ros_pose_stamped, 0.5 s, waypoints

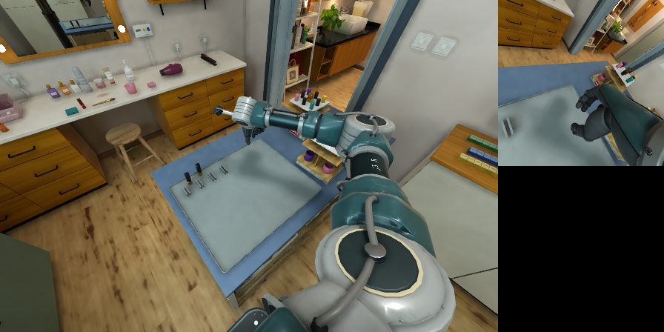R 613 -443 193, 0 -1 -100, 56 -83 0, 31, tips 15 24 125, 23 69 126, 7 70 125, -10 40 66, -22 39 60. Base. Head -39 48. Camera 158 -56 711, 50 -42 -76, -63 -78 2
pose: {position: {x: 0.6125, y: -0.4426, z: 0.1927}, orientation: {x: 0.957, y: 0.291, z: -0.003, w: 0.003}}
gripper: {position: 0.0307}
thumb: {thumb_x: 0.0147, thumb_y: 0.0239, thumb_z: 0.1247}
index: {index_x: 0.0233, index_y: 0.0693, index_z: 0.1255}
middle: {middle_x: 0.0067, middle_y: 0.0699, middle_z: 0.1252}
ring: {ring_x: -0.0098, ring_y: 0.0403, ring_z: 0.0662}
little: {little_x: -0.0216, little_y: 0.0387, little_z: 0.0598}
base: {forward: 0.0000, left: 0.0000, turn_left: 0.000}
head: {pan: -0.683, tilt: 0.837}

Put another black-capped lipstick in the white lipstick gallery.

pose: {position: {x: 0.7031, y: -0.2770, z: 0.1507}, orientation: {x: 0.982, y: 0.191, z: -0.004, w: 0.002}}
thumb: {thumb_x: 0.0147, thumb_y: 0.0239, thumb_z: 0.1248}
index: {index_x: 0.0232, index_y: 0.0687, index_z: 0.1253}
middle: {middle_x: 0.0066, middle_y: 0.0701, middle_z: 0.1254}
ring: {ring_x: -0.0099, ring_y: 0.0404, ring_z: 0.0655}
little: {little_x: -0.0214, little_y: 0.0387, little_z: 0.0599}
base: {forward: 0.0000, left: -0.0002, turn_left: 0.000}
